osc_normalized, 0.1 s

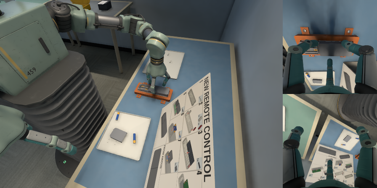R 374 -254 293, 0 0 -100, 0 100 0, 142, tips 0 -82 147, 71 41 147, -71 41 147. L 477 262 52, -1 -3 -100, 83 56 -2, 70, tips 0 43 146, 37 -21 146, -37 -22 147. Base. Camera 647 -253 598, -30 59 -75, 92 39 -6

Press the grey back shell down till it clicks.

[0.000, 0.000, 0.000, 0.000, 0.000, 0.000, -1.00, 0.000, 0.000, 0.000, 0.000, 0.000, 0.000, 0.000, 0.000, 0.000, -0.025, -0.013, 0.012, 0.000, 0.000, 0.000, 0.17, 0.000, 0.000, 0.000, 0.000, 0.000, 0.000, 0.000, 0.000, 0.000, 0.000, 0.000, 0.000]
